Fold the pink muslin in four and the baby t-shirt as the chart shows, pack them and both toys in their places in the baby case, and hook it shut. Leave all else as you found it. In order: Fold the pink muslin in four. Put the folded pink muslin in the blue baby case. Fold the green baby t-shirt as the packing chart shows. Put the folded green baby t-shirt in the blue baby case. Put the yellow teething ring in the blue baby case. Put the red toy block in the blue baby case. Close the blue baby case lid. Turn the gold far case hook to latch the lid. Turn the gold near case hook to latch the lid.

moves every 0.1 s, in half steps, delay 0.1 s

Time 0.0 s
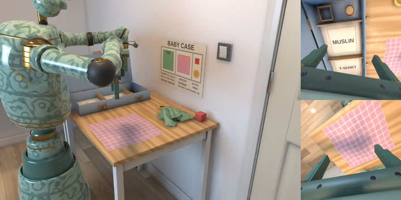C521 R461596512500600500474500597110e462550441 L459593626500600500527499404110e398551664

hold
B500497503
B499489509
R499500498 L499498498 B497479519
B496468528
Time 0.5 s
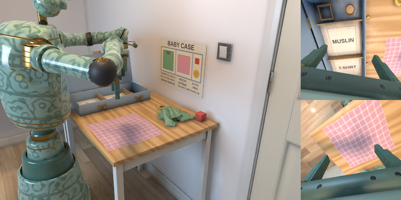C521 R462596511500600500473500596110e463550440 L458593626500600499529499404110e397551662

B495459536
B495452543
B495448547
B495446549
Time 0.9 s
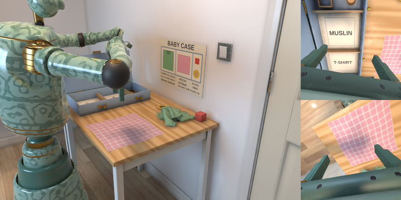C521 R468596504500600500461500592110e479550433 L449593617501600500541499409110e384551645

B495446548
B495448547
B495452543
B495459536
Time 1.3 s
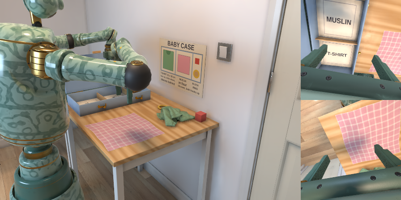C521 R475596497500600500449500586110e495550429 L441593607501600500553500415110e372551626

B496468528
B497478520
B499489510
hold
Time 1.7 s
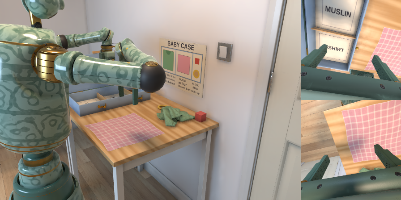C521 R478596494500600500443500582110e503550428 L438593601501600500558500419110e368551616

hold
hold
hold
R499500498500502500496 L502500493500502500496
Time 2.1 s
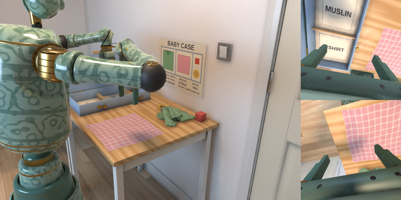C521 R478596495500600500443500582110e503550428 L438593602501600500558500419110e368551617

R500502500500506500491 L502502489500506500491
R503506501500510500500 L505504479500510500500
R505508502500514500496 L508504469500514500496
R505510502500518500500 L510506458500520500500
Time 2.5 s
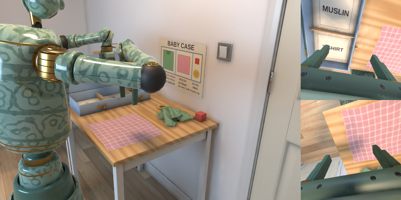C521 R479597495499600500449500586097e503551428 L439593598501600500553500415097e370551616

R505512502500522500495 L513508453500524500495
R508514504502526499500 L514510446500526500500
R508516504502530499496 L515512441500530500496
R508518504500532500500 L516514437500532500500
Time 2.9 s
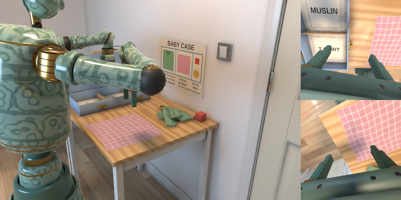C521 R480600496500600500466500594088e502554428 L443596587500600500535500406088e377553615

R508520504500532500495 L516514437500534500495
R508522505500534500500 L516514437500534500500e543522482
R508522504500534500496 L516516439500536500496e543528478
R508522504500534500500 L514518440500536500500
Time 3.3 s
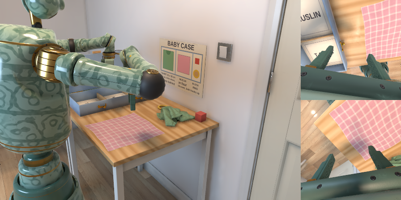C521 R482605496499600500489500599079e502558428 L446599574500600500511500401079e385557611

R508522504502534499495 L514518444500534500495
R506524504502534499500 L511520449500534500500
R506524504500532500496 L510518456498532501496
R503524503500530500500 L506518464498530501500
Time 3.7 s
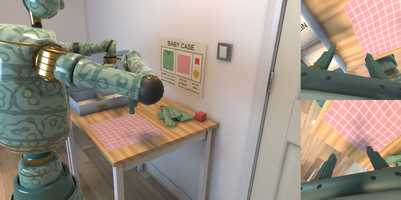C521 R484610497499600500514500599070e501562428 L449603563500600500487500401070e393561607

R503524503499528498500 L505520473500528500500
R503526501499526498500 L501524480499526498500
R503528501500524500496e491528499 L500528483499526498496
R500530500502526499500 L499532485500526500500
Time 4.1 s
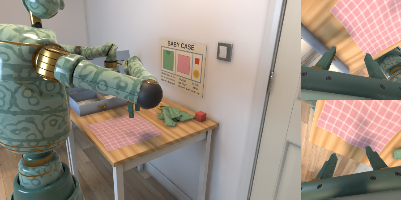C521 R485615498500600499531500595066e500565428 L450608559500600500470500405066e395565604

R500534500502526499497 L500538487500526500497e498544484
R501538502500526500500 L498546488500528500500e493552481
R501542502500528500500 L498552488500528500500
R501542502500528500500e492520496 L498552490500528500500
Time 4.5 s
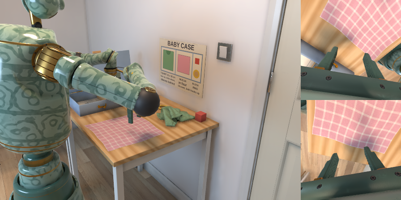C521 R485624498500600500551500586063e497572428 L450618556500600500449500414063e394576600

R500542500500528500496e495514498 L498554490500528500496
R501544502500528500500e493516498 L498556490499528498500
R501544502502526499500e491518499 L498556490499526498500
R500540500502524499500e490518497 L498554490500524500500
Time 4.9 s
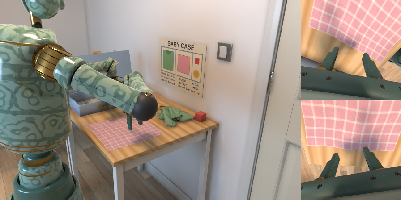C521 R485633498500600500567500574059e496576427 L450630554500600500433500426059e391587595

R500538500500522500495e493514498 L499552492502522499495
R500536500500520500500e494514500 L500546494500520500500
R499532503500518500500 L498542494499518498500
R501528502500516500500 L499536496499516498500
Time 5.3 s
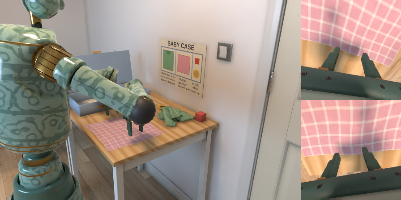C521 R485640498500600500576500565054e495578427 L450639553499600500424499435054e389592591

R500522500502514499496e496508499 L499530496502512499496
R499516498502510499500 L501520496500508500500
R500508500 L501512496500506500500
R500504500500502500500 L499506498
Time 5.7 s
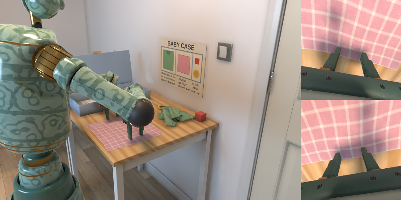C521 R485645498500600500582500558050e494580427 L450645552500600500419500442050e387596589

hold
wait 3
R500500500 L499500503
R500502500 L499502503
R500506500 L499506503
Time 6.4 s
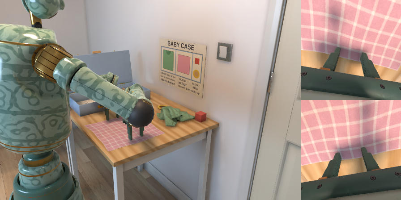C521 R486645498500600500582500557050e493581428 L449645553500600500418500443050e387597588

R502508499 L501508502
R502506499 L501506502
R502504499 L499504503
hold
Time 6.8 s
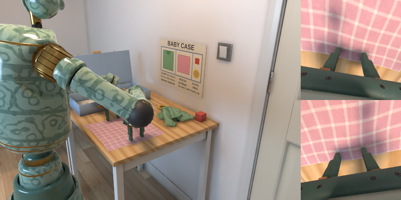C521 R486647498500600500582500557050e493581428 L450647553500600500418500443050e387598588

R499500498
hold
hold
R500502500 L500502500
hold
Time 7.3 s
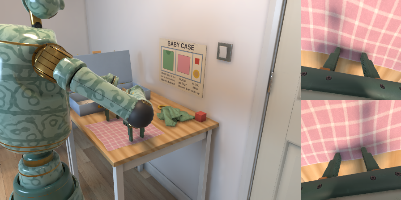C521 R486647498500600500582500557050e493582427 L449647553500600500418500443050e386598588

L499502498
hold
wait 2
R498500501 L500500500
R498502501 L500502500
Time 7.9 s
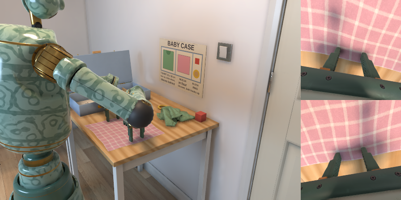C521 R486648498500600500582500557050e493582428 L449648553500600500418500443050e386598588

hold
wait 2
R499500498
R500502500 L500502500
R500502500
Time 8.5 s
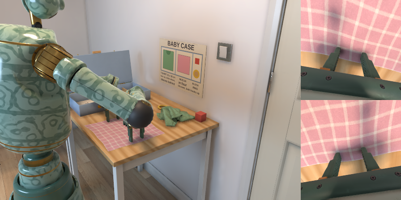C521 R486648498500600500582500557050e493582428 L450648553500600500418500443050e386598588

hold
hold
R500500500
R500502500 L498504501
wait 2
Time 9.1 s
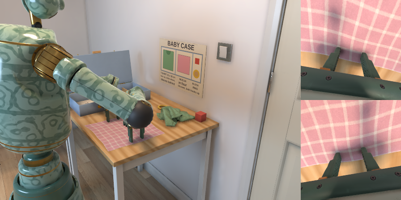C521 R486649498500600500582500557050e493582428 L450648553500600500418500443050e386598587

hold
R500500500
R500502500
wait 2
R500502500500500500495 L498504501500500500495
L498502501
hold
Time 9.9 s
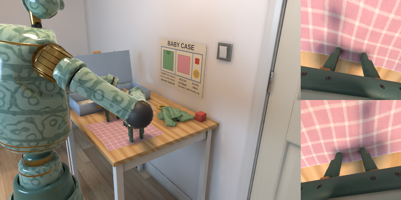C521 R486649498500600500582500557045e493582428 L449648553500600500418500443045e386598588

L500502500
R500500500500500500495 L500502500500500500495
hold
hold
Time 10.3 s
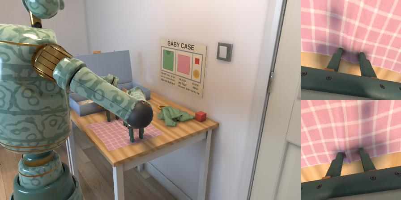C521 R486649498500600500582500557040e493582428 L450648553500600500418500443040e386598588

hold
R500502500502500499495 L498502501500500500495
hold
hold
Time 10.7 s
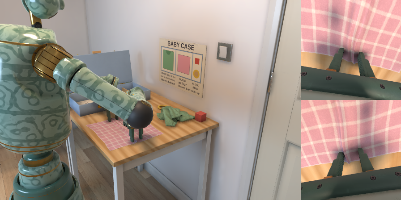C521 R486649498500600500582500557035e493582428 L450648553500600500418500443035e386598588

hold
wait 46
R500502500500500500495 L500502500500500500495
hold
hold
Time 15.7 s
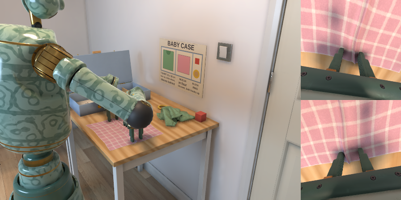C521 R486649498500600500582500557030e493582428 L450648553500600500418500443030e386598588

hold
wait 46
R499502498500500500494 L497502499500500500494
hold
L500502500
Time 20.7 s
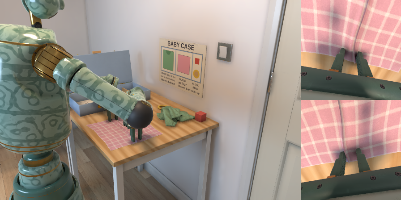C521 R486649498500600500582500557024e493582428 L449648553500600500418500443024e386598588

L500502500
R500502500500500500495 L500502500500500500496
hold
hold
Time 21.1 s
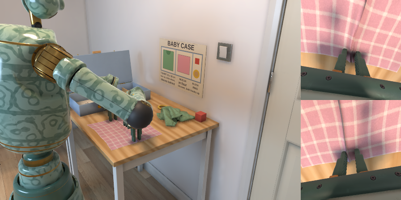C521 R486649498500600500582500557020e493582428 L450648553500600500418500443020e386598588

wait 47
R500500500499500498495 L500502500500500500494
hold
hold
L498502501
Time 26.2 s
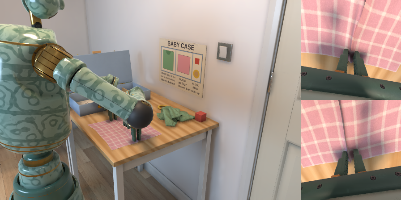C521 R486649498500600500582500557015e493582428 L450648553500600500418500443015e386598588

R500502500501500502495 L498502501500500500496
hold
L500502500500500500497
hold
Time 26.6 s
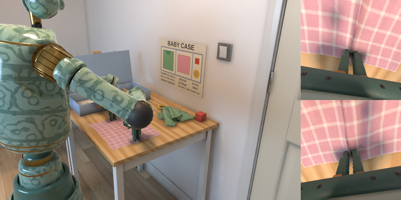C521 R486649498500600500582500557009e493582428 L450648553500600500418500443005e386598588

R500500500499500498497
hold
R500502500500500500504
hold
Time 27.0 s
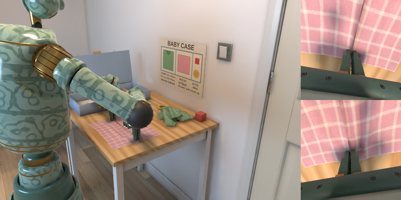C521 R486649498500600500582500557005e493582428 L450648553500600500418500443005e386598588

hold
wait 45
R499500498500500500495 L498502501500500500495
hold
hold
